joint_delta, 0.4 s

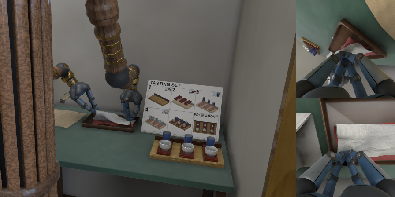R joints 4 30 -10 58 5 -88 -40, 753 -226 28, 0 0 -100, 71 70 0, 0, tips 0 -8 179, 11 0 180, 0 7 181, -11 0 180. L joints -9 18 2 75 41 -86 -92, 668 -31 87, 0 -67 -74, 16 73 -66, 0, tips 0 9 181, 11 3 183, -1 -9 183, -10 1 184. Torso joints 560. Base. Camera -776 -558 617, 95 14 -28, 17 -98 6

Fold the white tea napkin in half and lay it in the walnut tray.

R500500500497499502501500t500530479i458500465m500457466r542500466 L487482503519481503602500t500469478i451497463m501551461r552499461 B500500500
